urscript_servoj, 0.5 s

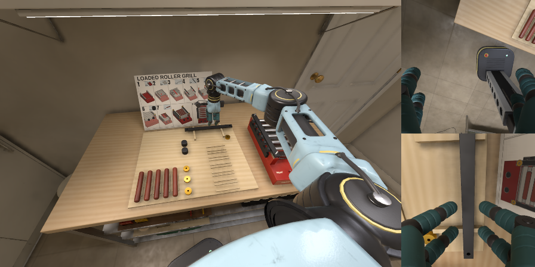R joints 88 43 -96 55 -87 82 -147, 593 -364 75, 0 0 -100, 93 -36 0, 25, tips 19 -21 131, 19 21 131, -19 21 131, -19 -21 131. L joints 6 126 23 106 134 -104 117, 349 340 387, 0 0 -100, 0 -100 0, 112, tips 19 66 131, 19 -66 131, -19 -66 131, -19 66 131. Torso joints 718. Base. Head -28 46. Camera 124 -38 560, 61 -33 -72, -48 -88 0
servoj([1.5319, 0.7442, -1.6832, 0.9603, -1.5133, 1.4391, -2.5570]) # right
rq_move(197) # right
set_thumb([0.019, -0.021, 0.131]) # right
set_index([0.019, 0.021, 0.131]) # right
set_middle([-0.019, 0.021, 0.131]) # right
set_ring([-0.019, -0.021, 0.131]) # right
servoj([0.1107, 2.1967, 0.3935, 1.8454, 2.3352, -1.8098, 2.0363]) # left
rq_move(0) # left
set_thumb([0.019, 0.066, 0.131]) # left
set_index([0.019, -0.066, 0.131]) # left
set_middle([-0.019, -0.066, 0.131]) # left
set_ring([-0.019, 0.066, 0.131]) # left
set_torso([0.718])
set_base([0.000, 0.000, 0.0000])
set_head([-0.4951, 0.7990])

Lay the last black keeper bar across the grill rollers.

servoj([1.4534, 0.7195, -1.6888, 0.9147, -1.5208, 1.3588, -2.5752]) # right
set_index([0.019, 0.020, 0.131]) # right
set_middle([-0.019, 0.020, 0.131]) # right
set_base([0.000, 0.000, 0.0004])
